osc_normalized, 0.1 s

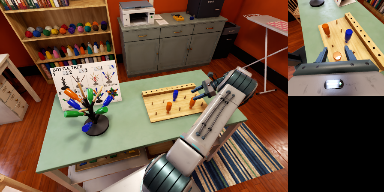R 393 -473 145, 41 64 -65, 84 -54 0, 56. Base. Head -28 46. Camera -22 111 788, 62 -33 -71, -47 -88 -1

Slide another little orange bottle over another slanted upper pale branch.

[-0.017, -0.036, -0.023, 0.006, -0.002, 0.007, -0.01, 0.000, 0.000, 0.000, 0.000, 0.000]
